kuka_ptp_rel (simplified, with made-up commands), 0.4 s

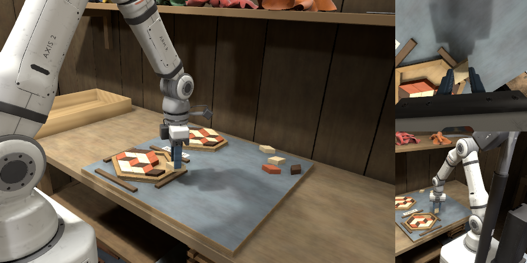R joints 4 23 124 0 33 34, 487 -28 84, 1 0 -100, -61 -80 -1, 29. Torso joints 533. Base. Camera -115 -536 495, 75 55 -37, 60 -80 4

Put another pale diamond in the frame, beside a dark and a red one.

PTP_REL {A1 -6.37, A2 0.39, A3 -0.42, A4 -0.14, A5 0.33, A6 22.16}
GRIP(0.3)
